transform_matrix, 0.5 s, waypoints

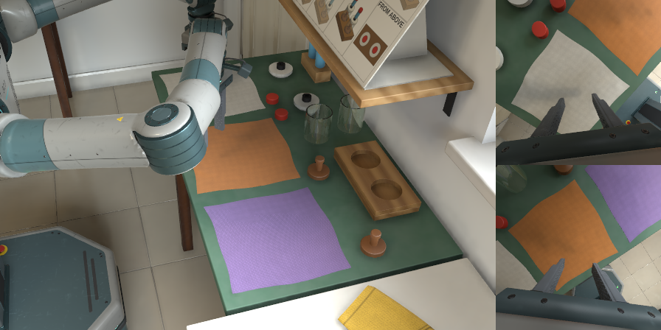R 569 -149 880, -1 -1 -100, -71 -71 1, 67. L 616 130 853, 0 0 -100, -71 -71 0, 67. Base. Camera 334 -1201 1720, 22 72 -66, 96 -29 1
right matrix: 0.707 -0.707 -0.009 0.569 -0.707 -0.707 -0.007 -0.149 -0.002 0.011 -1.000 0.880; gripper: 0.067
left matrix: 0.708 -0.706 -0.005 0.616 -0.707 -0.708 -0.002 0.130 -0.002 0.005 -1.000 0.853; gripper: 0.067
base: 0.000 0.000 0.000

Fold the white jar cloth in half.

right matrix: 0.382 -0.924 -0.003 0.646 -0.924 -0.382 0.001 -0.064 -0.002 0.002 -1.000 0.869; gripper: 0.052
left matrix: 0.387 -0.922 -0.004 0.663 -0.922 -0.387 -0.003 0.183 0.002 0.005 -1.000 0.855; gripper: 0.052
